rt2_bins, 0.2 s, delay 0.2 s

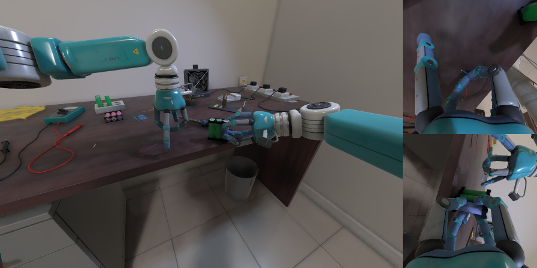R 507 171 797, -13 94 -31, 68 31 66, 24, tips 0 -18 123, 19 0 123, 0 19 123, -19 0 123. L 425 313 791, -1 1 -100, 53 -85 -1, 0, tips 0 5 111, 83 0 119, 0 -5 111, -80 0 120. Camera 155 47 991, 74 45 -49, 52 -86 0

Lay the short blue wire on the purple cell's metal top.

0 128 128 128 128 128 128 238 128 128 128 128 128 128 128 128 128 128 128 128 135 116 153 128 128 110 255 128 128 128 128 128 128 128 128 128 128 128 128
